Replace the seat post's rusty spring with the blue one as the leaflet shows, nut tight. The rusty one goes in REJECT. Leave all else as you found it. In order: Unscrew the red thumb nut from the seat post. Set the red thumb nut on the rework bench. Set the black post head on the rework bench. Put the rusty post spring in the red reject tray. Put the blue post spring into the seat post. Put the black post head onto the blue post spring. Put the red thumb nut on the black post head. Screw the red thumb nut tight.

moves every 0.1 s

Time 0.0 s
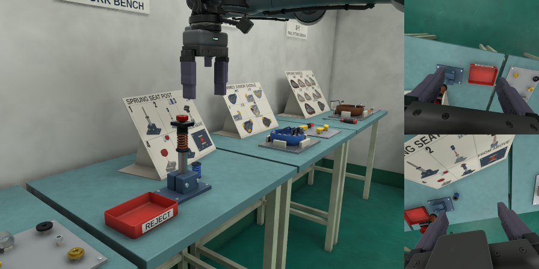C513 R496500523500600500564500577094e582456494 L502515413500600500436500423094e577467363

hold
B503496496
B512487484
B523476470
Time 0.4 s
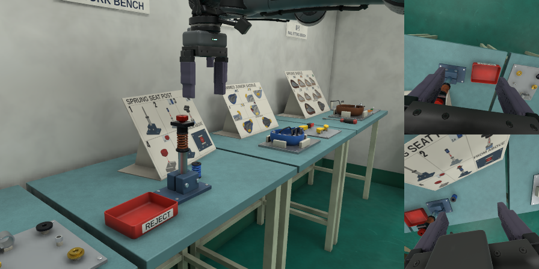C513 R498501527500600500566500575094e583456497 L502515416500600500434500425094e576467366

B531467459
B535462454
B534462454
B529468461
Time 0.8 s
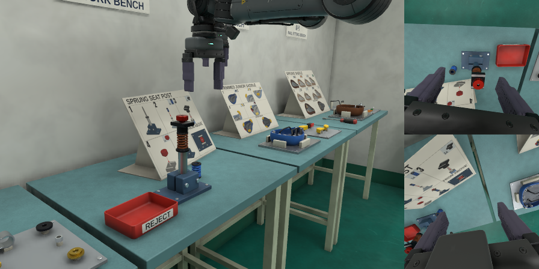C513 R515500566500600500576500565094e593456520 L502515456500600500424500435094e568467391

B520479474
B509491489
hold
hold
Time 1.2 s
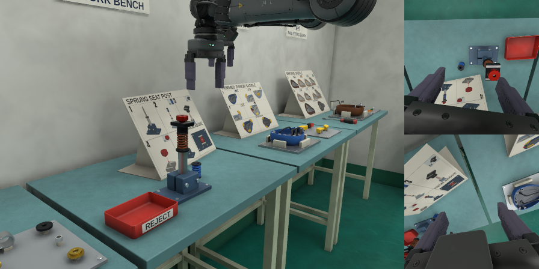C513 R519500574500600500578500562094e597456528 L502515464500600500422500438094e566467400

hold
hold
hold
hold
L495502499500504500462
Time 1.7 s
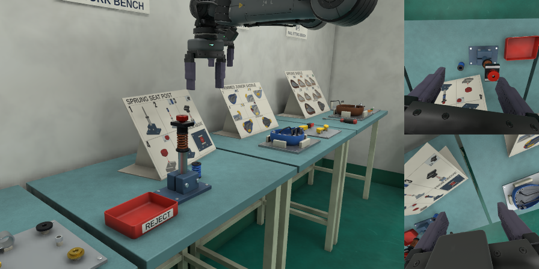C513 R519500573500600500578500562094e597456528 L502515464500600500422500438094e566467400

L490505497500508500500
L484507495500512500500
L481510493500515500500
L479511493500517500500
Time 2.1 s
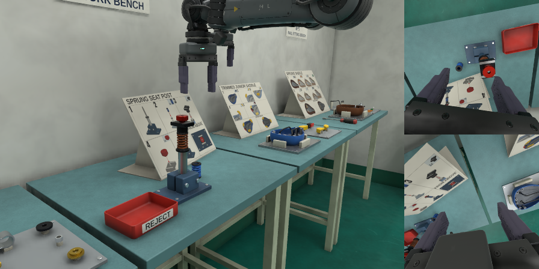C513 R519500574500600500578500562094e597456528 L496518462500600500412500452071e567469406

L479512492500518500500
L480512493500517501500
L482513494500516501500
L488513496500512500500
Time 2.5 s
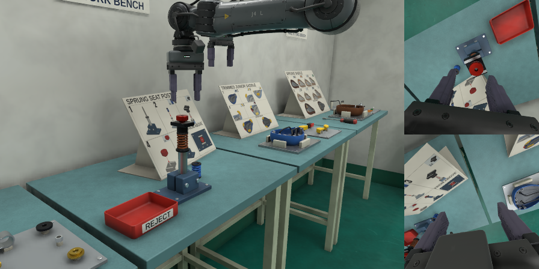C513 R519500574500600500578500562094e597456528 L487524459500600500403500477056e566470413

L494511498500510500500
L498506499499525501500
L499502499500542501500
L499500499500549500500
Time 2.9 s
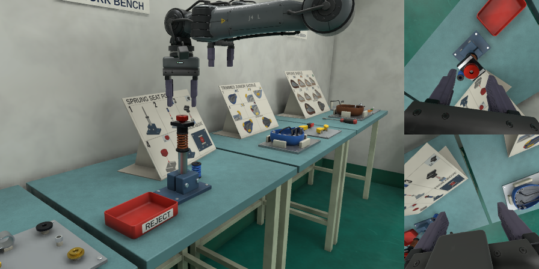C513 R519500574500600500578500562094e597456528 L486527458500600500401500515056e566471416

L501500501500550500500
L500500500500551500500
L500500500500551500500
L500500501500551500500e500500507
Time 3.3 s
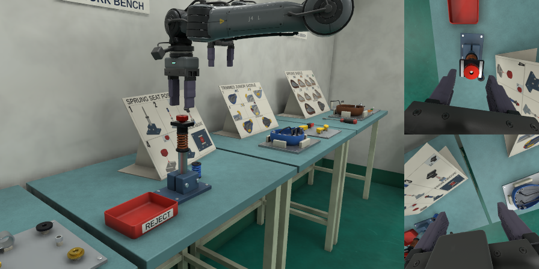C513 R519500574500600500578500562094e597456528 L486527458500600500440500580056e567471421

L500500500500547500500
L500500499500529500500e500500501
hold
hold
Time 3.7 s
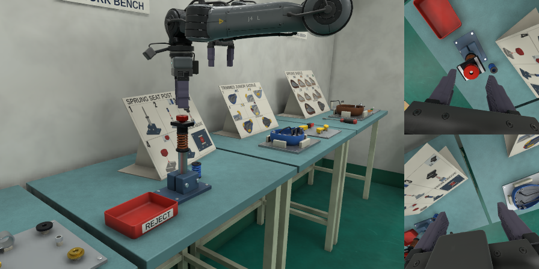C513 R519500574500600500578500562094e597456528 L486527458500600500482500598056e567471422

hold
L501501500500503500490
L501502500500507500500
L500503500500510500500
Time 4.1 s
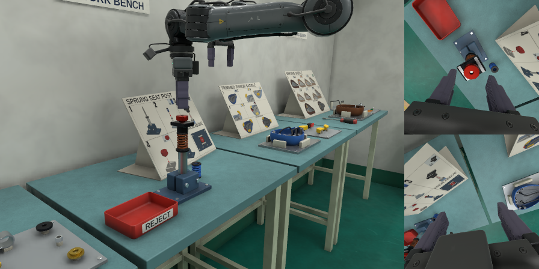C513 R519500574500600500578500562094e597456528 L486527458500600500487500599049e567471422

L500503501500512500500
L500504501500513500500
L500506500500513500500
L500510500500510500500
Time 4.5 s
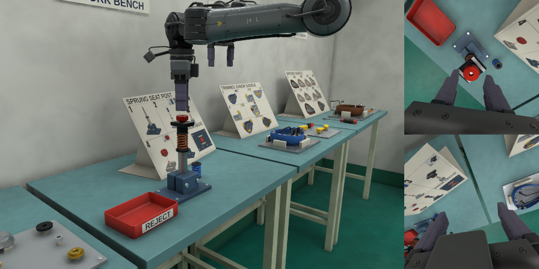C513 R519500574500600500578500562094e597456528 L486529458500600500506500600046e566471422

L500514500500506500500
L500516500
L500514500
L500509500
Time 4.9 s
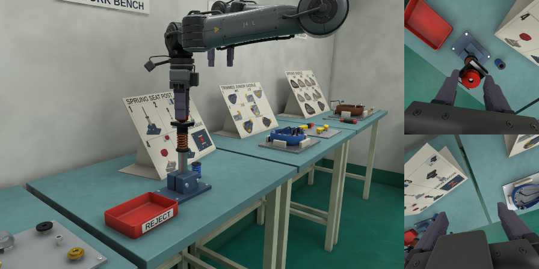C513 R519500574500600500578500562094e597456528 L486536458500600500511500599046e563471417

hold
hold
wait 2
L500501500500500500497
L500502500500500500474
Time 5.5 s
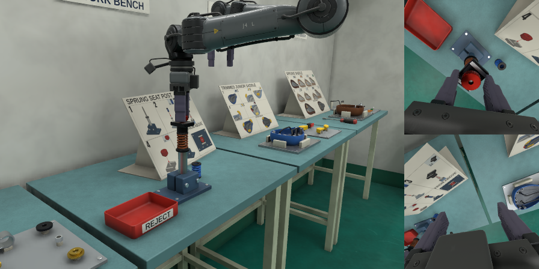C513 R519500574500600500578500562094e597456528 L486537458500600500511500599046e562471417

hold
hold
hold
L500500501500497500500
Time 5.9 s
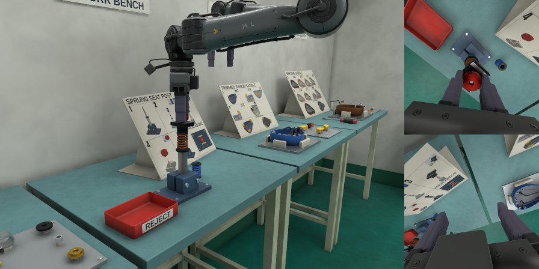C513 R519500574500600500578500562094e597456528 L486537458500600500511500599033e562471417

L500500501500477500500
L500500501500456500500
L501500501500447500500
L501500501500445500500
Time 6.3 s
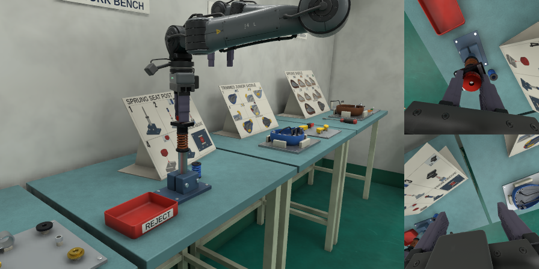C513 R519500573500600500578500562094e597455528 L486537458500600500459500591032e563471416

L501500501500444500500
L501500501500444500500
L501500501500445500500
L500500501500445500500
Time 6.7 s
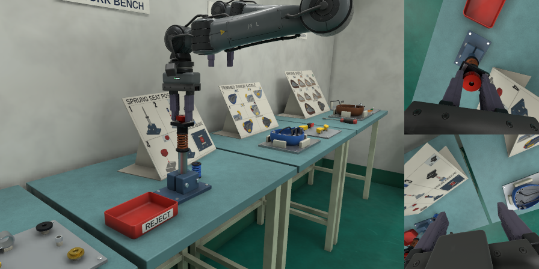C513 R519500574500600500578500562094e597456528 L486537458500600500405500531032e564471415

L500500501500445500500
L500500501500445500500
L500500501500445500500
L500500501500445500500
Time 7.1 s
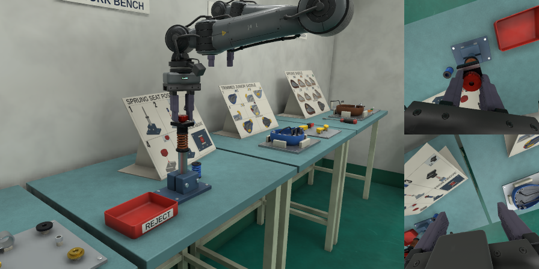C513 R519500574500600500578500562094e597456528 L486537458500600500413500451032e563471415

L500500501500445500500
L500500501500444500500
L500500501500444500500e489503506
L500500501500445500500
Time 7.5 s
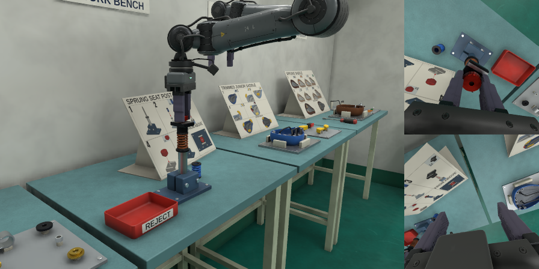C513 R519500574500600500578500562094e597456528 L486537458500600500479500402032e560472416

L500500501500446500500
L500500501500445500500
L500500501500445500500
L500500501500445500500e494501504
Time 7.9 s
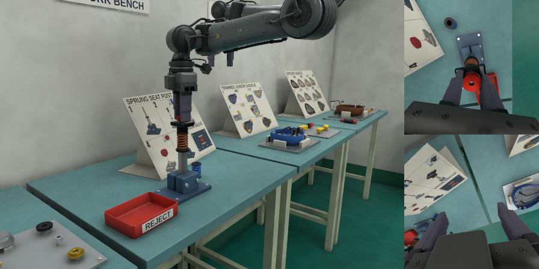C513 R519500574500600500578500562094e597456528 L486537458500600500557500418032e556473419

L500500501500444500500e499500500
L500500500500445500500e499500500
L500500500500446500500e499500500
L500500500500445500500e500500499
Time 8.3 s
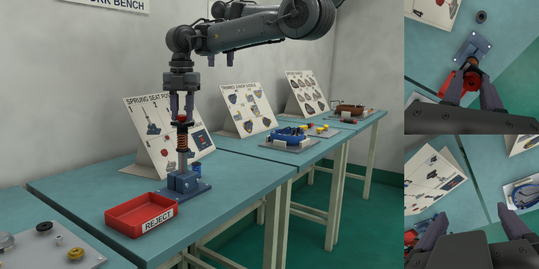C513 R519500574500600500578500562094e597456528 L486537458500600500599500487032e555473419

L500500500500445500500e500500499
L500500500500449500511e499500500
L500500500500468500500
hold
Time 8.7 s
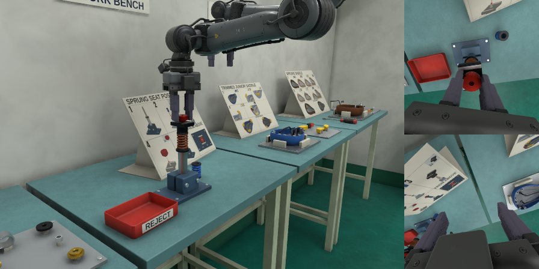C513 R519500574500600500578500562094e597456528 L486537458500600500585500553032e555473420

hold
hold
hold
hold
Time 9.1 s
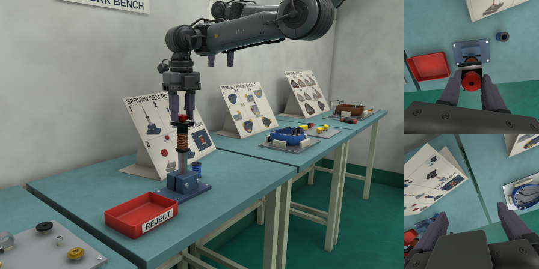C513 R519500574500600500578500562094e597456528 L486537458500600500584500554043e555473420

hold
hold
hold
L500500500500523500500
L500500500500546500500
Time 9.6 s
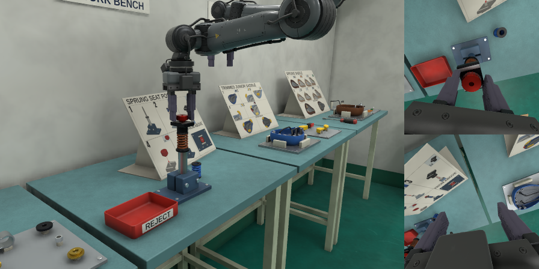C513 R519500574500600500578500562094e597456528 L486537458500600500595500532043e556473419

L501500500500553500500
L500499500500553500500
L500500500500554500500
L500500500500554500500
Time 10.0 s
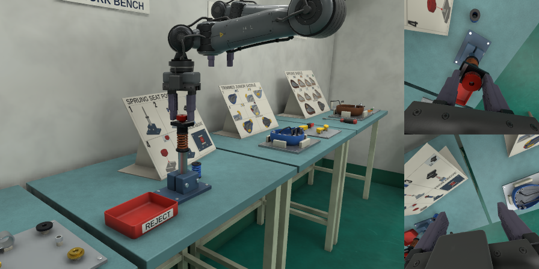C513 R519500574500600500578500562094e597456528 L486537458500600500588500452043e559472415

L500500500501554500500
L499500500501553500500
L500500500500553500500
L500500500500554500500
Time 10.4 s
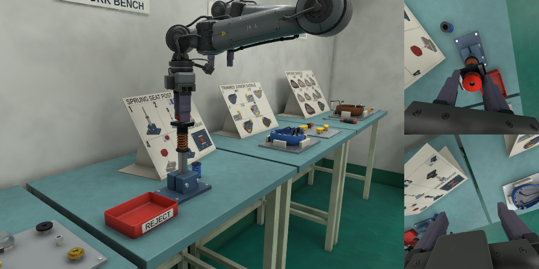C513 R519500574500600500578500562094e597456528 L486537458500600500535500406043e563471414

L500500500500554500500
L500500501500554500500
L500500500500554500500
L500500500500554500500
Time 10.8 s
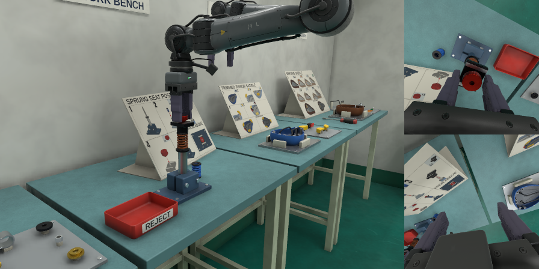C513 R519500574500600500578500562094e597456528 L486537458500600500446500416043e564471414

L500500500500554500500
L500500500500554500500
L500500500500553499500
L500500500500553499500
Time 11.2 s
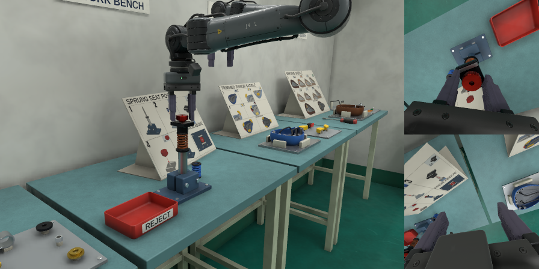C513 R519500574500600500578500562094e597456528 L486537458500600500401500483043e564471415

L500500501500554500500
L500500500500554500500
L500499500500554500500
L500499500500554500500
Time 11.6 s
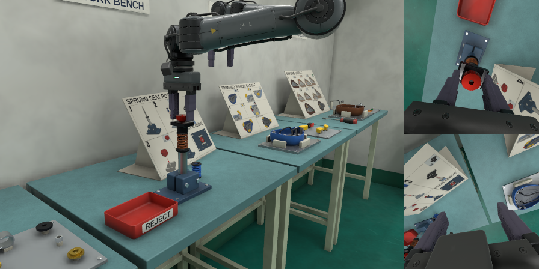C513 R519500574500600500578500562094e597456528 L486537458500600500421500561043e561472417

L500500500500554500500
L500501500500553499500
L500500500500553499500
L500500500500550500477
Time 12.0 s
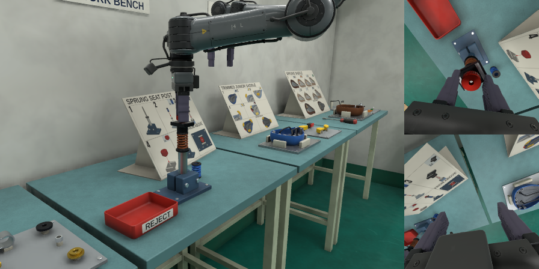C513 R519500574500600500578500562094e597456528 L486537458500600500490500600043e557473420

L500500500500533500500e495500501
L500500500500514500500
hold
hold
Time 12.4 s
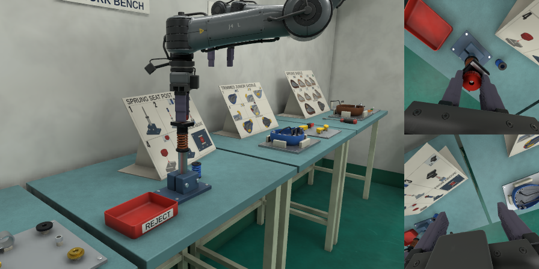C513 R519500574500600500578500562094e597456528 L486537458500600500512500599033e555473419

hold
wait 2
L500500501500477500500
L500500501500454500500
L500500501501446500500
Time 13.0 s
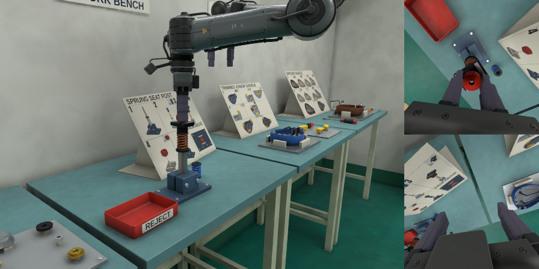C513 R519500573500600500578500562094e597456528 L486537458500600500478500598032e558472419

L500500501501445500500
L500500501500444500500
L500500501500445500500
L500500500501445500500
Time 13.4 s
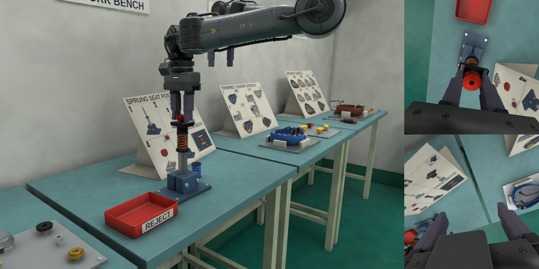C513 R519500573500600500578500562094e597456528 L486537458500600499413500549032e562472417

L500500500501445500500
L500500500500446500500
L500500500500446500500
L500500500500446500500
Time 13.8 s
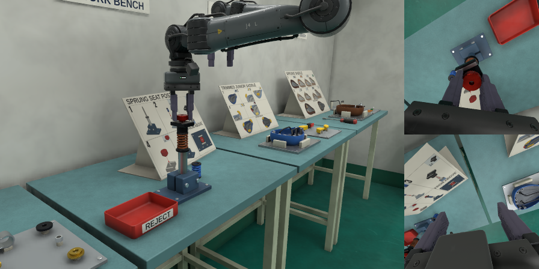C513 R519500574500600500578500562094e597456528 L486537458500600500405500469032e564471416

L500500500500446500500
L500500500500446500500
L501500500500446500500
L501500500500446500500
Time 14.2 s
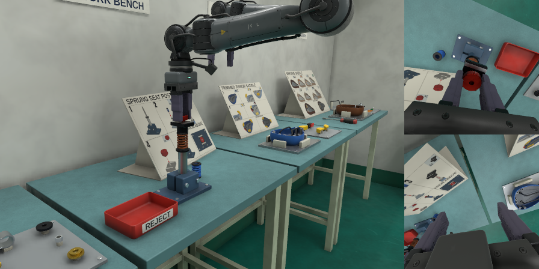C513 R519500574500600500578500562094e597456528 L486537458500600500459500409032e564471415

L501500501500446500500
L501500501500446500500
L501500501500446500500
L501500501500446500500
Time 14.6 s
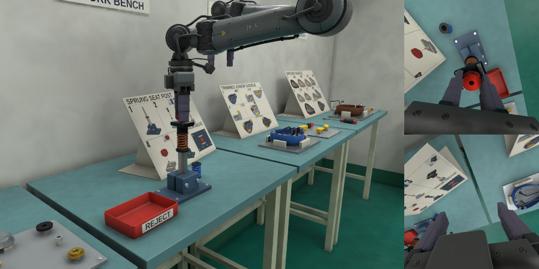C513 R519500574500600500578500562094e597456528 L486537458500600500540500408032e563471415

L501500501500446500500
L501500501500446500500
L501500501500446500500
L500500501500446500500
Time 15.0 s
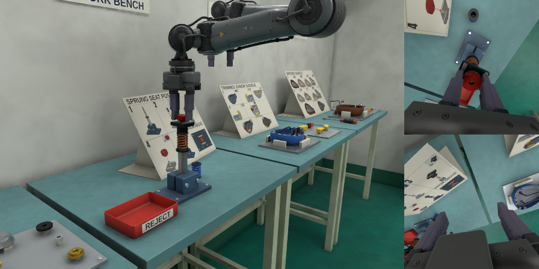C513 R519500574500600500578500562094e597456528 L486537458500600500595500468032e559472416

L500500501501446500500
L500500501501445500500
L500500501500450500510e493501505
L500500501500469500500
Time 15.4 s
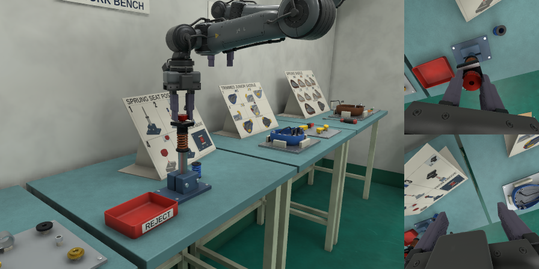C513 R519500574500600500578500562094e597455528 L486537458500600500589500546032e555473418

hold
L500500501
L500500500500500500500
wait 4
L500500499
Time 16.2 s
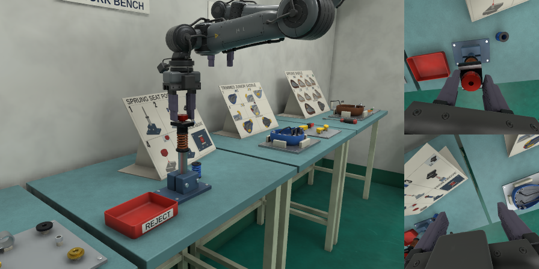C513 R519500574500600500578500562094e597455528 L486537458500600500584500554042e555473419

hold
hold
hold
L500500500500523500500
L500500500500546500500
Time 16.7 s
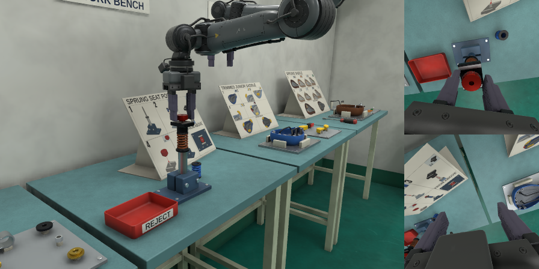C513 R519500574500600500578500562094e597455528 L486537458500600500591500542042e556473418

L500500500500554500500
L500500501500554500500
L500500500500554500500
L500499500501554500500
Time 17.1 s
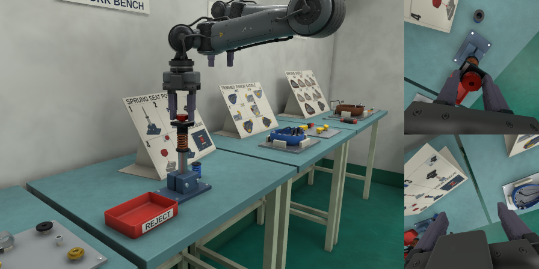C513 R519500574500600500578500562094e597455528 L486537458500600499592500462042e560472415

L500499500501553500500
L500500500500553500500
L500500500500554500500
L500500500500554500500
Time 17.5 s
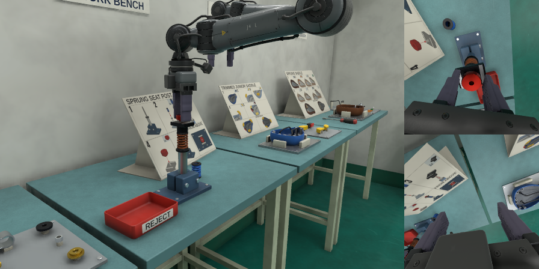C513 R519500574500600500578500562094e597455528 L486536458500600500535500406042e563471414

L500500500500554500500
L500500500500554500500
L500500500500554500500
L500500500500553500500
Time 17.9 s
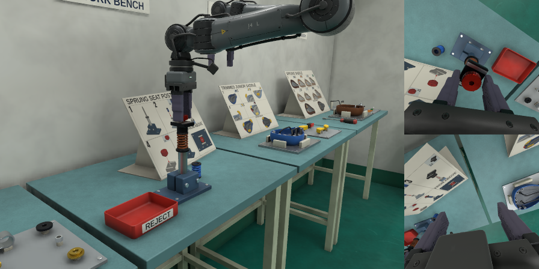C513 R519500574500600500578500562094e597455528 L486537458500600500454500411042e564471414

L500500500500553500500
L500500501500554500500
L500500500500554499500
L499500500500554499500
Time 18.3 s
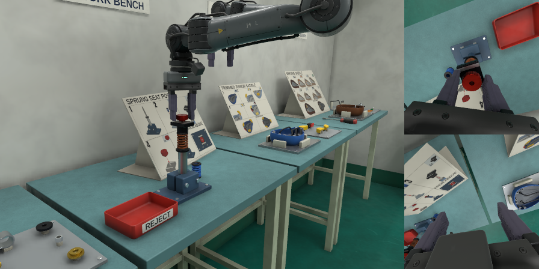C513 R519500574500600500578500562094e597455528 L486536458500600500404500473042e564471415

L500500500500554500500
L500500500500554500500
L500500500500553500500
L499500501500553500500
